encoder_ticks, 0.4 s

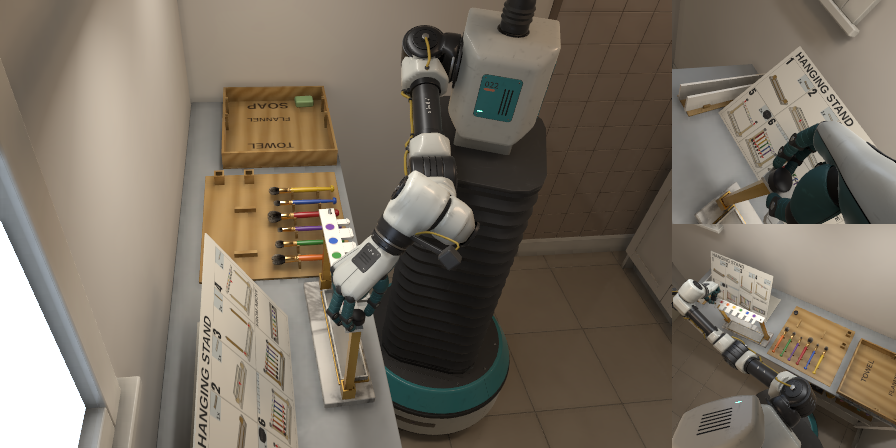R joints 66 -14 58 -34 -95 41, 674 -174 257, -1 0 -100, 75 -66 -1, 27, tips 15 26 124, 24 67 126, 6 68 126, -9 41 60, -22 40 54. Torso joints 345. Base. Camera 1276 -101 1016, -72 -15 -68, -25 97 6
2793,1893,2705,1656,963,2511,27,15,26,124,24,67,126,6,68,126,-9,41,60,-22,40,54,345,0,0,2048

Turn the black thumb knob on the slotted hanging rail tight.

2764,2002,2857,2088,960,1964,27,15,26,124,24,67,126,6,68,126,-9,39,64,-21,39,58,345,0,0,2048
